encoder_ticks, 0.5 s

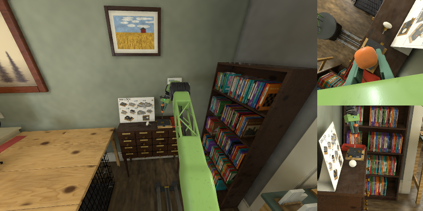R joints 15 55 55 20 88 -140, 1014 -177 198, -20 41 -89, 87 50 4, 32. Torso joints 632. Camera 28 168 744, 86 -26 -43, -29 -96 0
2224,2673,2679,2279,3054,457,32,632

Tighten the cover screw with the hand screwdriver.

2224,2675,2676,2277,3057,461,0,632
